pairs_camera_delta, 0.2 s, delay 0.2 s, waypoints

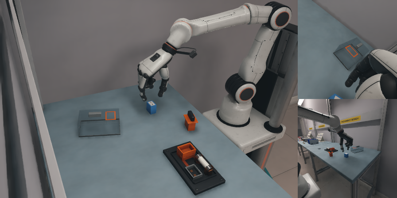R 16 -17 1149, -3 84 54, -89 23 -40, 33, tips 22 29 176, 22 104 178, 9 62 106, -14 57 94, -31 55 85. Base. Camera 702, 3 -84 -54

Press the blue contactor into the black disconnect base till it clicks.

position x=-5 y=+31 z=+28 rotation rx=+0.6 ry=+0.1 rz=+0.3 grip=-1 thumb thumb_x=+0 thumb_y=-1 thumb_z=+1 index index_x=+0 index_y=+0 index_z=+0 middle middle_x=+0 middle_y=+0 middle_z=-1 ring ring_x=+0 ring_y=+0 ring_z=+0 little little_x=+0 little_y=+0 little_z=+0 | base forward=+0 left=+0 turn_left=+0.0
